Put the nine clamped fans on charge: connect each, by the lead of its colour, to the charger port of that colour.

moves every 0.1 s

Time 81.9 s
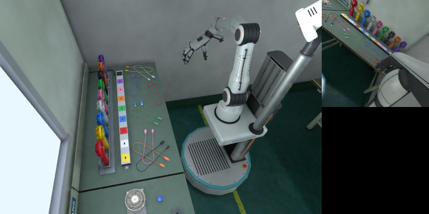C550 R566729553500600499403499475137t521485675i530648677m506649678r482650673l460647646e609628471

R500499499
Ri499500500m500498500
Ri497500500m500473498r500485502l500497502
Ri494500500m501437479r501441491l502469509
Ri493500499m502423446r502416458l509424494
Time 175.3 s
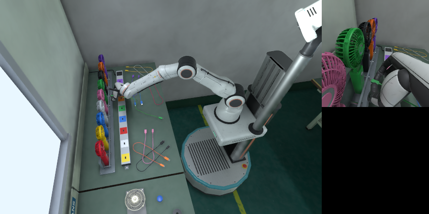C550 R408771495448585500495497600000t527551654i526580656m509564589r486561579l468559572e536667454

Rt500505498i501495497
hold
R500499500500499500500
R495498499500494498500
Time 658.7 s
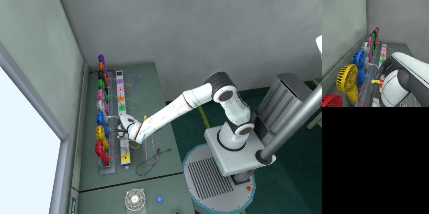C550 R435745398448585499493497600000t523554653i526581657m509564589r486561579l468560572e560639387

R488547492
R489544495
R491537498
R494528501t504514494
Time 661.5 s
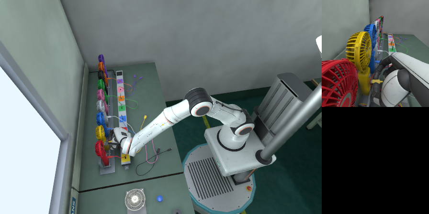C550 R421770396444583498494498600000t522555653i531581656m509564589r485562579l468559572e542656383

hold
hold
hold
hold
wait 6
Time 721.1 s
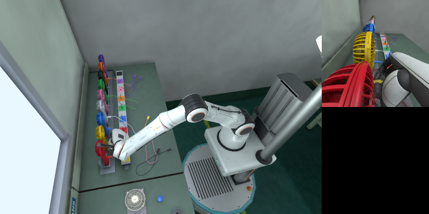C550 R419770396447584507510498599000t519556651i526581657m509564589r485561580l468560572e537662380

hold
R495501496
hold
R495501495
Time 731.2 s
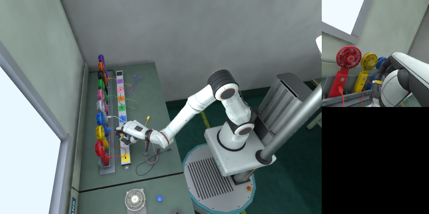C550 R442750392437578507433441545000t523553654i526581658m509564588r485562579l468560572e565636389

R511496497508483501500
R511497496508483501500
R511497496507483501500
R512498496507483500500
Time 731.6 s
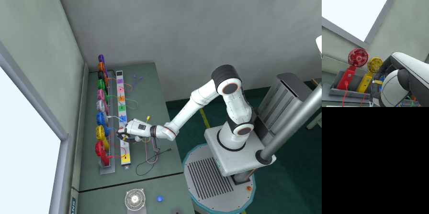C550 R446748390435576501425436519000t523553654i526581658m509564588r485562579l468560572e568634394

R512498496507483500500
R512499495507483500500
R511501495507482500500
R511502495506482500500
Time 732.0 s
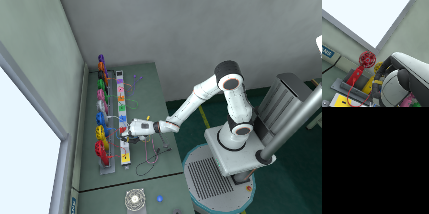C550 R451749387436577493424436491000t523553654i526581658m509564588r485562579l468560572e571633399

R510503496506482500500
R509503495507483499500
R508504495507483499500
R507505495507482499500
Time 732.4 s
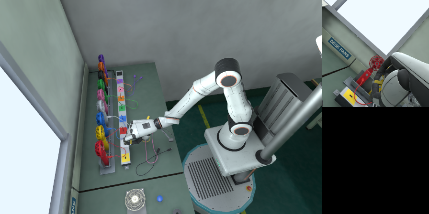C550 R455750384439578486428438468000t523553654i526581658m509564588r485562579l468560572e571633403

R506507496507482499500
R505507496507483499500
R504508496507483499500
R503507496508483499500
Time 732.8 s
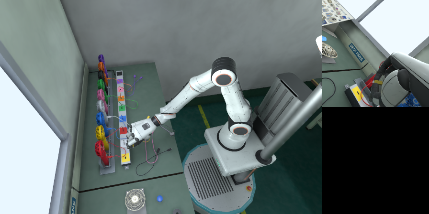C550 R458754381445581479442445441000t523553654i526581658m509564588r485562579l468560572e567635407

R502508497508483499500
R502507497509483499500
R501508497509484499500
R501507497509485499500
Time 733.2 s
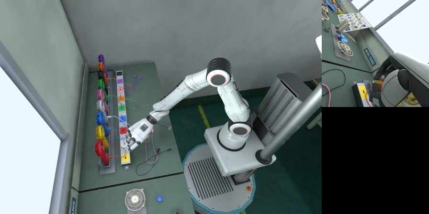C550 R459758380452584477459455421000t523553654i526581658m509564588r485562579l468560572e563637409

R501508497509484500500
R500507497510484500500
R500507497510484500500
R500506497510485500500
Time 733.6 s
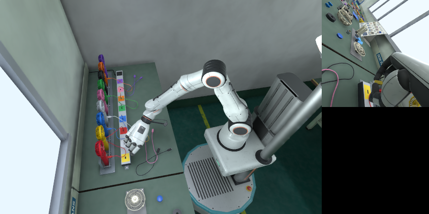C550 R459762378457588479480468407000t523553654i526581658m509564588r485562579l468560572e559640409

R500507497511485500500
R500508497511485500500
R499508497511485500500
R499509497511486499500
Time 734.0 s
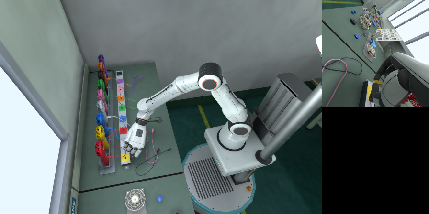C550 R459766377461591484503484401000t523553654i526581658m509564588r485562579l468560572e555643407

R499512497510487499500
R498515497508489499500
R497517497505494499500
R497516498502498498500
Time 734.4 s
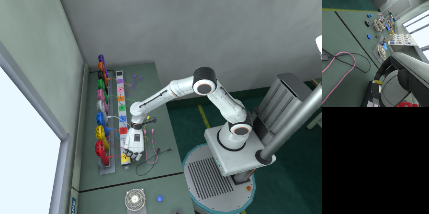C550 R458773376464593489519496402000t523553654i526581658m509564588r485562579l468560572e549647405

R498510498
R500503499
hold
hold
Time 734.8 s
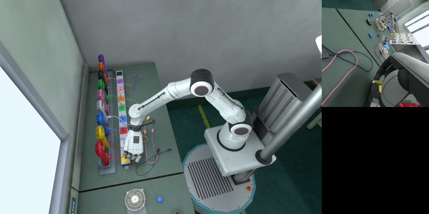C550 R458776376466593489519496402000t523553654i526581658m509564588r485562579l468560572e547649405

hold
hold
hold
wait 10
R499513500t502509497i502490495
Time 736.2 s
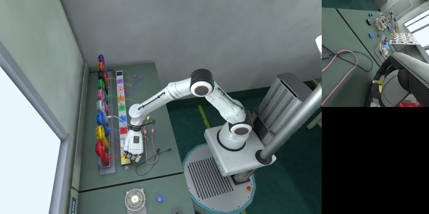C550 R457776376465593489519496402000t523553654i526581658m509564588r485562579l468560572e547649405

R498526499t502508497i502491495
R498523499499499500500t502507498i502492496
R499511500t502506498
R500504500i501493496
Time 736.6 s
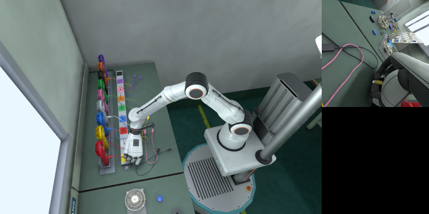C550 R456785375466593488520495402000t523553655i526581657m509564588r485562579l468560572e542654406

R500502500t502505498
Rt502506498
Ri501494498
hold
hold
